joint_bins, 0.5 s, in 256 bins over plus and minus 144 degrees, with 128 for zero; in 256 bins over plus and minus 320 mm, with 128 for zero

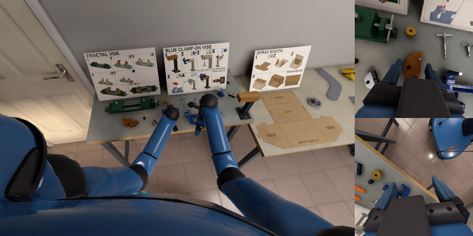R joints -23 22 85 0 -106 129, 529 -21 982, 2 1 -100, -96 27 -2, 94. L joints -11 9 87 -21 -64 35, 615 181 938, 58 21 -79, 34 -94 0, 64. Torso joints 804. Base. Camera 98 16 1716, 53 12 -84, 22 -97 0

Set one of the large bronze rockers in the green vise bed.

128 128 128 128 128 128 255 128 129 125 128 130 129 174 128 128 128 128
